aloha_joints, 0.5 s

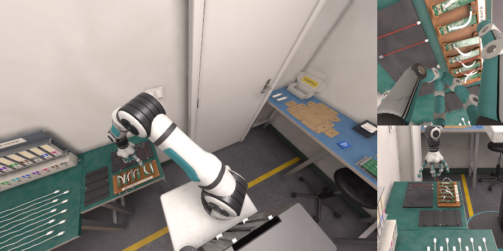R joints -36 48 93 6 39 -77, 513 349 922, -5 5 -100, -31 95 6, 0, tips 0 -6 143, 89 -29 145, 7 6 144, -6 5 144, -90 -29 145. Torso joints 790. Base. Camera 12 159 1731, 58 -26 -77, -40 -92 0
[-0.624, 0.835, 1.630, 0.112, 0.686, -1.347, 0.00, 0.000, -0.006, 0.143, 0.089, -0.029, 0.145, 0.007, 0.006, 0.144, -0.006, 0.005, 0.144, -0.090, -0.029, 0.145, 0.790, 0.000, 0.000, 0.000]

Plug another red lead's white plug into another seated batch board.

[-0.629, 0.942, 1.448, 0.147, 0.957, -2.287, 0.00, 0.000, -0.005, 0.142, 0.089, -0.029, 0.145, 0.004, 0.005, 0.143, -0.004, 0.004, 0.143, -0.089, -0.029, 0.145, 0.790, 0.000, 0.000, 0.000]
